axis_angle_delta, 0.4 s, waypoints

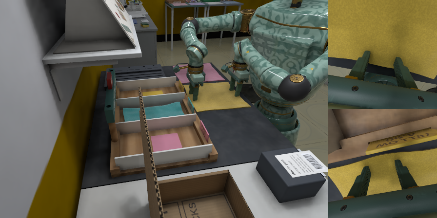R 547 -118 21, 0 0 -100, -35 -94 0, 49. L 354 -42 22, 0 0 -100, -35 -94 0, 48. Base. Camera 1093 541 522, -41 -71 -57, -86 51 -1

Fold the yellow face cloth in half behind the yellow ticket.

right position: 0.0 0.0 -0.3
left position: -0.1 0.0 -0.3
base: 0.0 0.0 0.0
